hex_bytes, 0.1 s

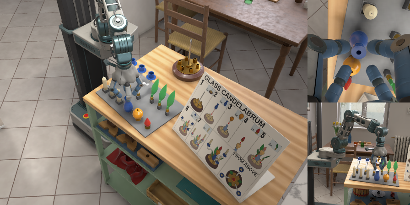R -121 920 938, 0 100 0, 98 0 22, 44, tips 0 -32 158, 31 0 158, 0 32 158, -31 0 158. Base. Camera 1042, 0 72 69, 100 0 0

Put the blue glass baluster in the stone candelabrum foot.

7FC804863800800800B92800800800800800800800800800800800800800800800
